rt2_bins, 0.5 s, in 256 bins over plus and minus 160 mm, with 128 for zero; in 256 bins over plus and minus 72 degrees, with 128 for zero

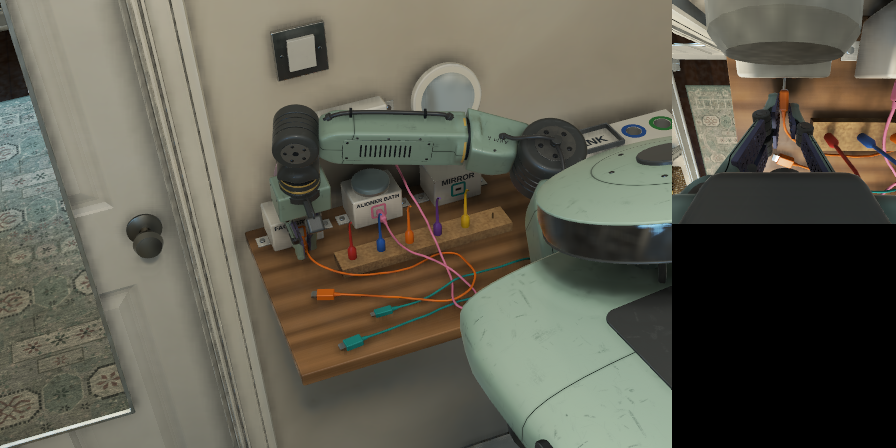R 745 169 43, 21 -2 -98, -9 -100 0, 11. Base. Camera -370 500 1012, 73 -26 -63, -40 -91 -9

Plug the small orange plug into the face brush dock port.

0 133 128 128 128 128 128 255 128 128 128
